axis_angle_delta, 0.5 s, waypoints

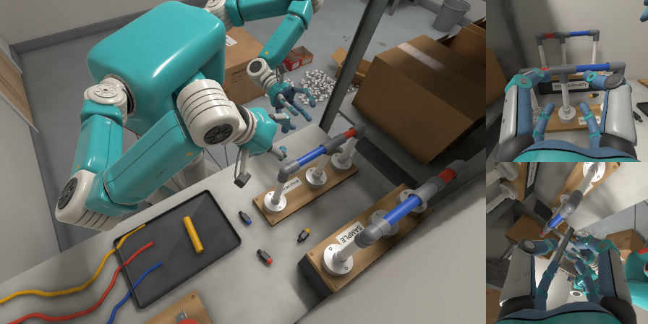R 501 -207 1168, 26 62 -74, -88 47 9, 41, tips 0 -27 123, 28 0 123, 0 27 123, -27 0 123. L 503 -5 1061, 88 -48 0, -36 -66 66, 65, tips 0 39 123, 39 0 123, 0 -39 123, -39 0 123. Base. Camera 606 -535 1580, -26 49 -83, 86 50 3

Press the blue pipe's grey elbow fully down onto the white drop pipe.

done
